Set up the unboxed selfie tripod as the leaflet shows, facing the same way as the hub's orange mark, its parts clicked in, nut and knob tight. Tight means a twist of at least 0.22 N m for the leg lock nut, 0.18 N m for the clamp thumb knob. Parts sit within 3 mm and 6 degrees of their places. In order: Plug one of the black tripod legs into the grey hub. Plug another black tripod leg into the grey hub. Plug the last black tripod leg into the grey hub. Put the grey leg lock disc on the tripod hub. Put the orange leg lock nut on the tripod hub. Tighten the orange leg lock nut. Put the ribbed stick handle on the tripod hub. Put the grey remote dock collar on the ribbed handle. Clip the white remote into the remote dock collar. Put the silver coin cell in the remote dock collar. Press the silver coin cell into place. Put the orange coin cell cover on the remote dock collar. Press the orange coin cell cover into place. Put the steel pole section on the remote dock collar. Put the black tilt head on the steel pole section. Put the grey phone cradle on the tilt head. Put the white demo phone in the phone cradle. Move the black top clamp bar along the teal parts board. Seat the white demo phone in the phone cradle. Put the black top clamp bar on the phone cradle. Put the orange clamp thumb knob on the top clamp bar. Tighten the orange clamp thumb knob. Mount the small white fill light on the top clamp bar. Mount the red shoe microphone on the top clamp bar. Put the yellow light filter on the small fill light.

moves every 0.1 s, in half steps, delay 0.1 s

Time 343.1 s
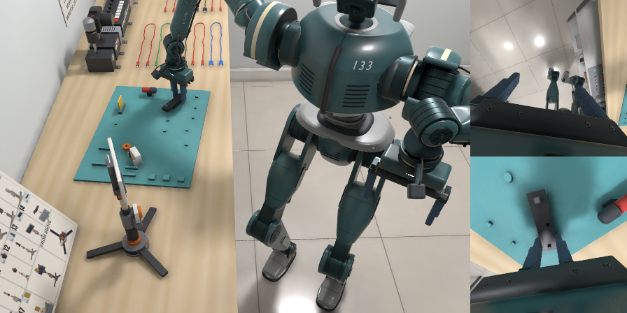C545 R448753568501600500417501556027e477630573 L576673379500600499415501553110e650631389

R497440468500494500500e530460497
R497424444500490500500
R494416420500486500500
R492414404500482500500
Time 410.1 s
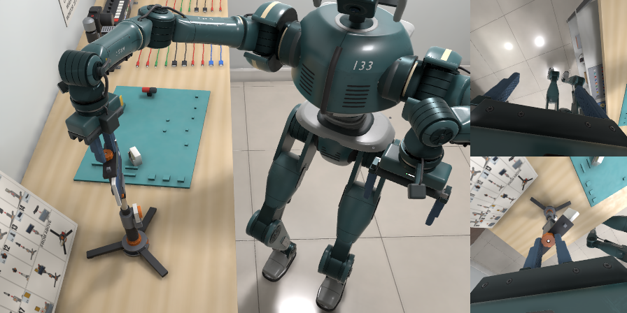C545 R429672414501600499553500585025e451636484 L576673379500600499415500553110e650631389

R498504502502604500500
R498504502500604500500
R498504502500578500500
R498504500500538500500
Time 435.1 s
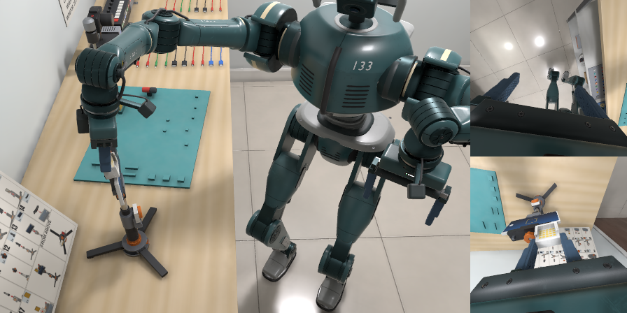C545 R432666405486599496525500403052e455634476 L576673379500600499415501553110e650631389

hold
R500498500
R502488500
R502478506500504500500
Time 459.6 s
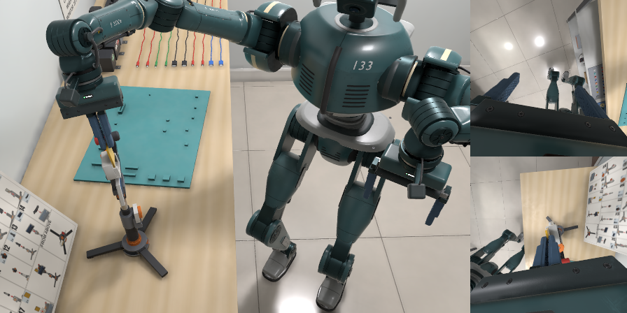C545 R435657405516596476404510476003e456625484 L576673379500600499415500553110e650631389

R500510500
R500510500
R502510500
R502510502
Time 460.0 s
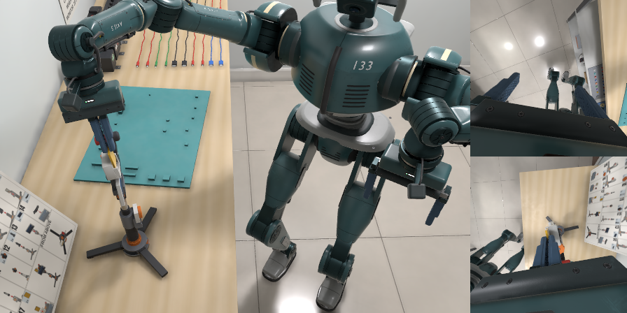C545 R435659405516596476404510476003e455626485 L576673379500600499415500553110e650631389

R500510502
R500508500
R502506500
R502506500
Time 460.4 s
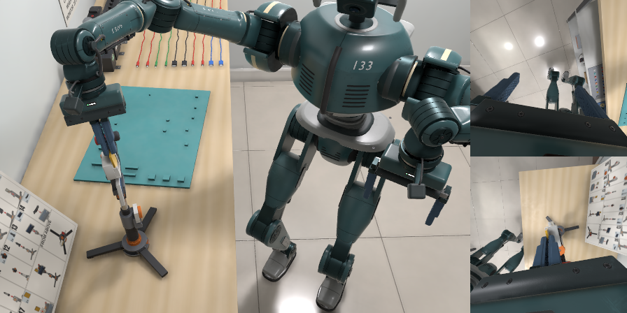C545 R435661405516596476403510476003e454626486 L576673379500600499415500553110e650631389

R500506500
R500508500
R500508500
R500500500
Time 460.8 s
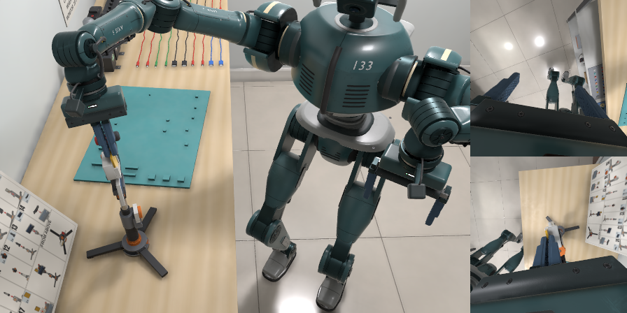C545 R436662405516596476404510476003e454626486 L576673379500600499415500553110e650631389

R498500500
hold
hold
hold
hold
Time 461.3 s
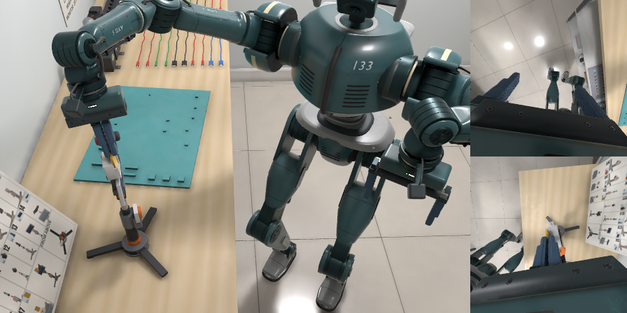C545 R436662405516596476404510476003e454626486 L576673379500600499415500553110e650631389

R500500500500500502500
R500500500500500504500
hold
R500500502500500500515
hold
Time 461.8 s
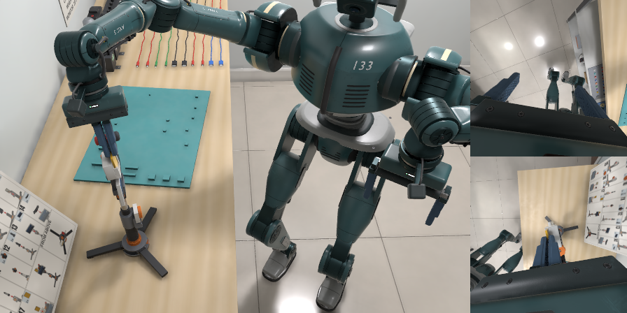C545 R436662405514596476403508475003e454626486 L576673379500600499415500553110e650631389

hold
hold
R500498500
R498494500
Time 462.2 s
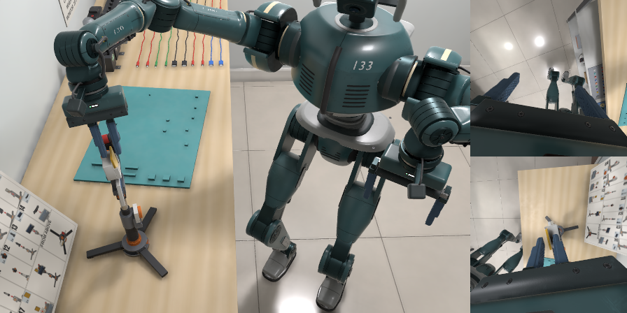C545 R436662405514596476403508475018e454626486 L576673379500600499415500553110e650631389

R498486500
R500474498500500498500
R500464496502500496500
R498466494
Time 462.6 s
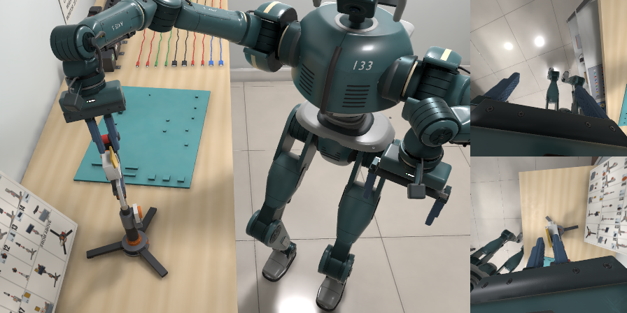C545 R435658405515596476403509476018e455625485 L576673379500600499415501553110e650631389

R500474494502500498500
R500484496502500498500
hold
hold
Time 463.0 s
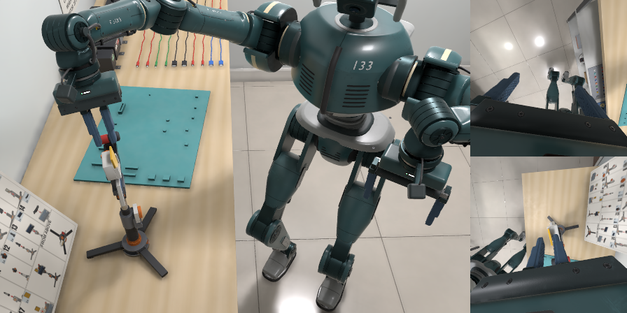C545 R435653404517596478404511476018e459624479 L576673379500600499415500553110e650631389

hold
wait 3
R524494501
R550490500
R560486501
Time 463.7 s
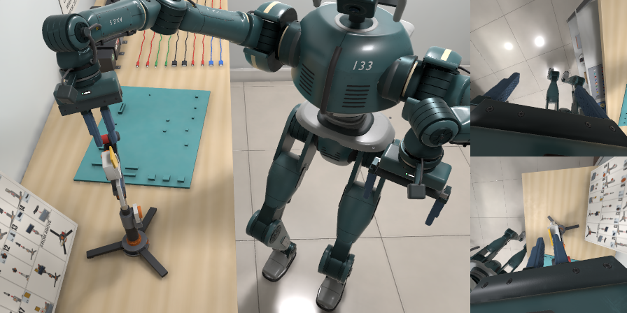C545 R439653404517596478404511476018e458623482 L576673379500600499415501553110e650631389

R556488501
R536492500
hold
hold
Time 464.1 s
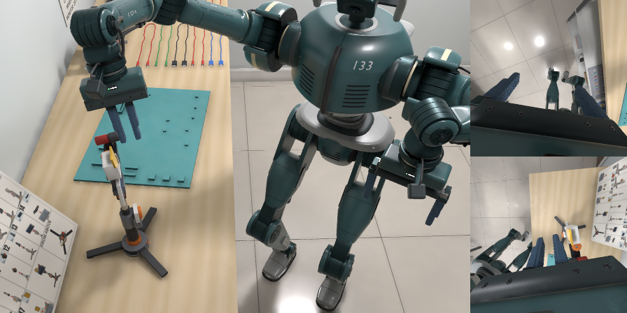C545 R448651404516596478404511476018e458621485 L576673379500600499415500553110e650631389

hold
hold
R518490505500498500532
R538480510
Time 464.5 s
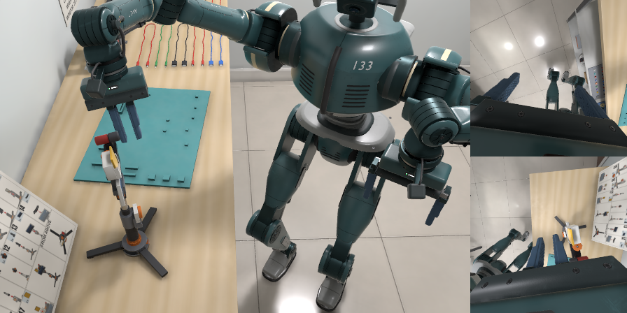C545 R448650404517596478404511476018e458620486 L576673379500600499415500553110e650631389

R565464517500500500500
R581456522e511468529
R571462519e513470523
R551474514
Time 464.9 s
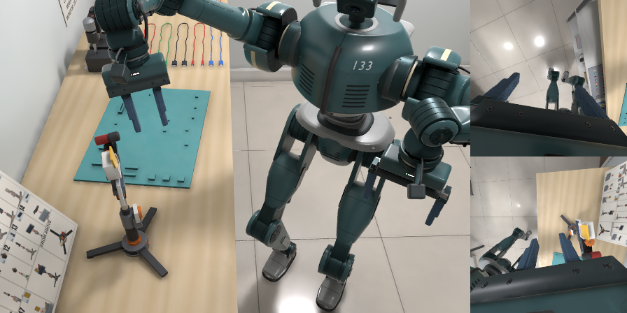C545 R460644408517596478404511475045e459616490 L576673379500600499415500553110e650631389

R526488507500500498500
hold
hold
hold
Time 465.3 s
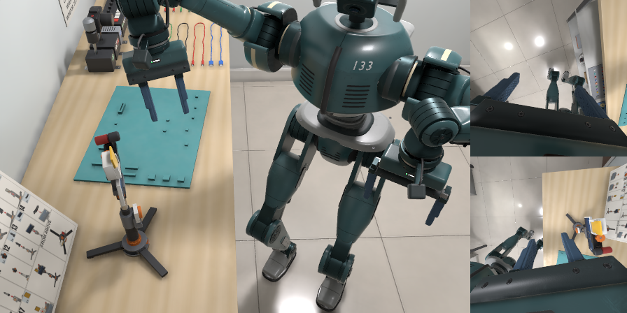C545 R467640410517596478404511475050e460613492 L576673379500600499415500553110e650631389

hold
hold
hold
hold
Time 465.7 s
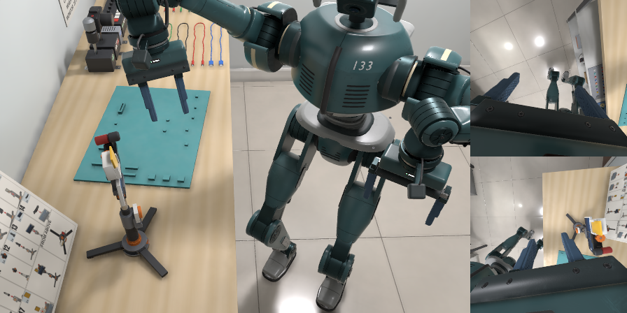C545 R467640410517596478404511475050e460614492 L576673379500600499415500553110e650631389

hold
hold
hold
hold
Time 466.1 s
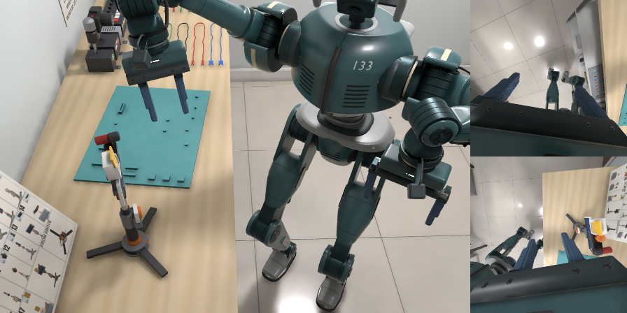C545 R467640410517596478404511475050e460614492 L576673379500600499415500553110e650631389

done
